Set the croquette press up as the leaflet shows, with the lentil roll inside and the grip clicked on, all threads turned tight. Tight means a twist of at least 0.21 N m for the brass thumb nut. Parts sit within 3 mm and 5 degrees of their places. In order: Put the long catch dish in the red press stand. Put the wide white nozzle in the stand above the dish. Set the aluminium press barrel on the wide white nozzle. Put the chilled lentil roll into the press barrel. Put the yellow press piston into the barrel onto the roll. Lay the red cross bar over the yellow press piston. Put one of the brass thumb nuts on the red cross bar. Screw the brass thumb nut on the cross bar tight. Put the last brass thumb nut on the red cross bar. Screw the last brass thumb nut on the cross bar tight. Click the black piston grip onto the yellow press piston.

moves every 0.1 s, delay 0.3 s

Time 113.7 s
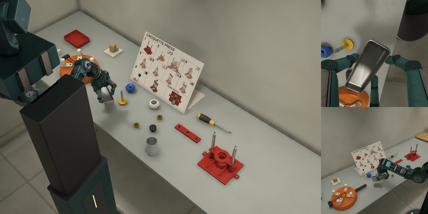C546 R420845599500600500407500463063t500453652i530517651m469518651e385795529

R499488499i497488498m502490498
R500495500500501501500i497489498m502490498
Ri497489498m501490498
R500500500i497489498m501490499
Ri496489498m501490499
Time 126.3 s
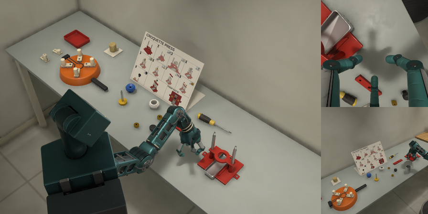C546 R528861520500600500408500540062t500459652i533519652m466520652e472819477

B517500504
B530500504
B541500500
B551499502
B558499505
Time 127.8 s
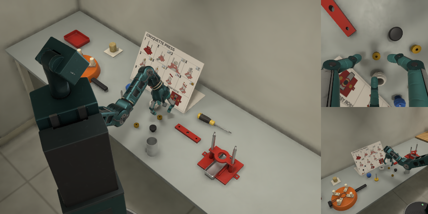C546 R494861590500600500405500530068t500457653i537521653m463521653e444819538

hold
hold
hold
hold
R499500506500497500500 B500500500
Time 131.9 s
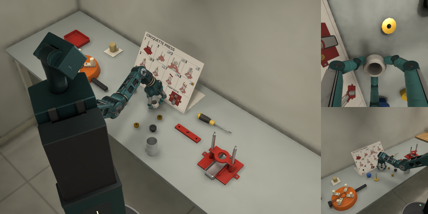C546 R486874610500600500401500487048t500468652i528516652m471517652e437817549

hold
R501489498
R504478496500501500500
R512467491500502500500
R520461485500502500500
R527459480500502500500
R530461477499503500500
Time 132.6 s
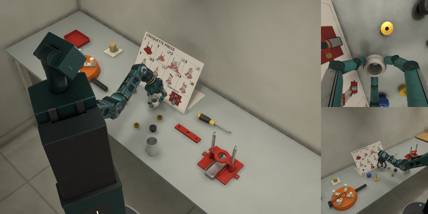C546 R487868608500600500401500488048t500469652i528516652m471517652e438817549

R532463476499503500500
R532464475500503500500
R533465474500503500500
R533465473
R534466473500502500500
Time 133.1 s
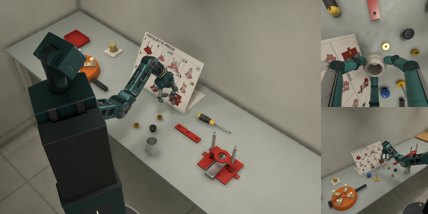C546 R502847597500600500400500492048t500469652i528516652m471517652e446814547

R534467473500503500500
R534468472499504500500
R534467472499503500500
R531469474500503500500
R528473477500503500500
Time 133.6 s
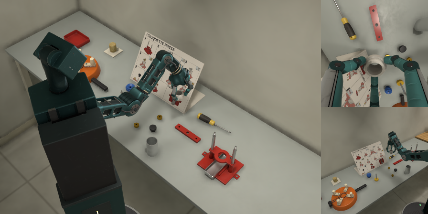C546 R518831584500600500400500497048t500469652i528516652m471517652e459805543

R521480483
R514487489500501500500
R506494495
hold
R499500500500500499500
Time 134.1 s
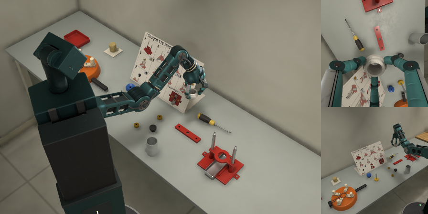C546 R534816571500600500400500502048t500469652i528516652m471517652e471793539

hold
hold
B499500499
B491500496
B477500489
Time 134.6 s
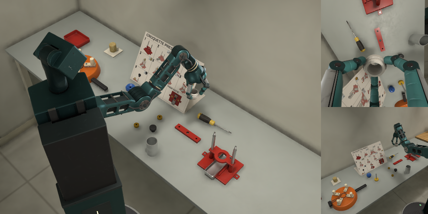C546 R535815570500600500400500502048t500469652i528516652m471517652e472792538

B461501480
B450501473
R504498493 B445502472
B446501474
B453501478
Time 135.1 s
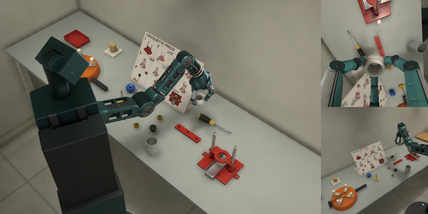C546 R543815556501600499400501506048t500469652i528516652m471517652e477792528

R497500504500500500500 B466501484
R497500504 B483500491
hold
hold
hold
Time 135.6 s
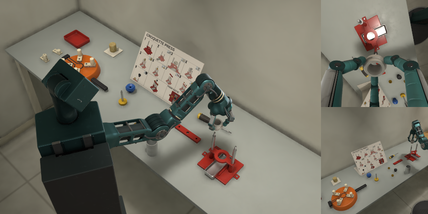C546 R558814520500600501401500515048t500469652i528516652m471517652e491792499

hold
hold
hold
hold
hold
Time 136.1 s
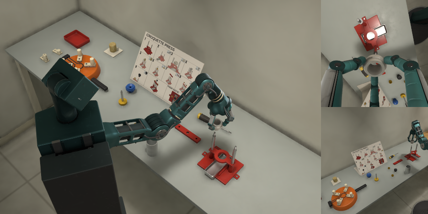C546 R558814522500600500401500514048t500469652i528516652m471517652e491792498

R505503491500503500500
R512507480500506500500
R521519476500507500500
R525533479500505500500
R517546487500503500500
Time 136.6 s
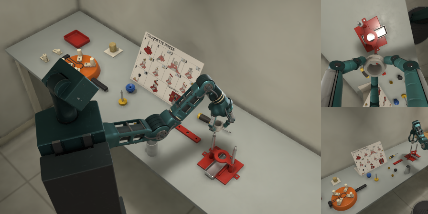C546 R559815519500600500401500517048t500469652i528516652m471517652e491792497

R507553496
R501553500
R499548500
R499537499
R500523500
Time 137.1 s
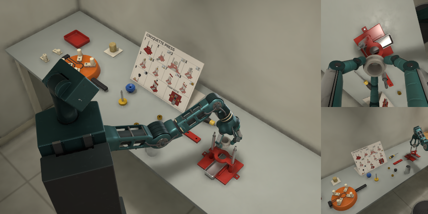C546 R567837512499600500403499524048t500469652i528516652m471517652e492796491

R500511500
hold
hold
hold
R500504500
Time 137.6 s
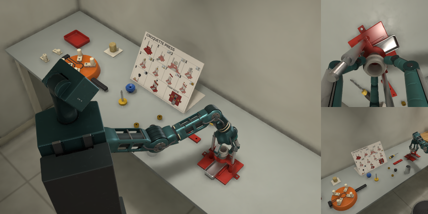C546 R567851512500600500403500524048t500469652i528516652m471517652e490801490

R501509500
R500511500501500500500
R500510500
R500511500
R500511500
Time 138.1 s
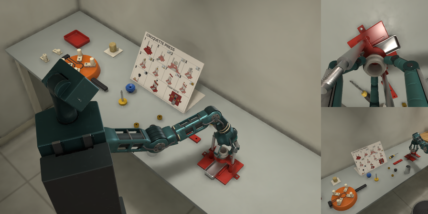C546 R567853512500600500403500523048t500469652i528516652m471517652e490802490

R499508500
R500503500
hold
hold
Rt500512496i485491494m515492494
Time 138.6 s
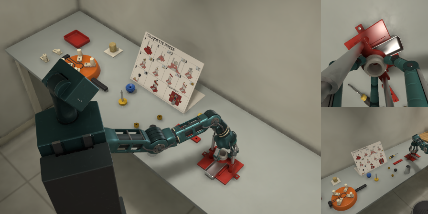C546 R567858512500600501403500524048t500469652i528516652m471517652e489803489

Rt500504499i495497499m505497499
Rt500499500i501500500m499500500
Rt500499500
Rt500499500i501501500m499501500
Rt500498500i502501500m498501500
Rt500494500i505503500m495503500
Rt500493500m495503500
Rt500495500m497502500
hold
